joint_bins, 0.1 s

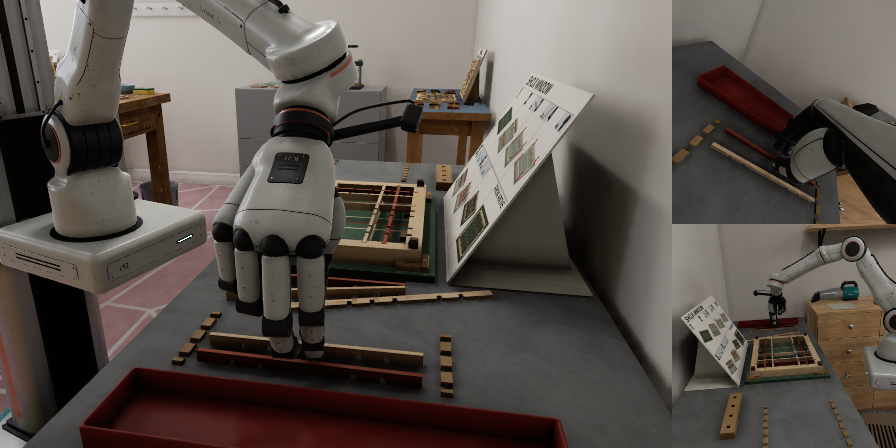R joints 13 28 87 -60 61 68, 697 -258 35, 1 -3 -100, 29 -96 3, 11, tips 22 51 176, 34 83 178, 9 83 178, -14 57 94, -30 56 84. Torso joints 380. Camera 929 -645 314, -43 84 -34, 89 46 0

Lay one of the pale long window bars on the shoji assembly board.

126 120 136 129 129 127 19 128 128 128 128 128 128 128 128 128 128 128 128 128 128 128 128
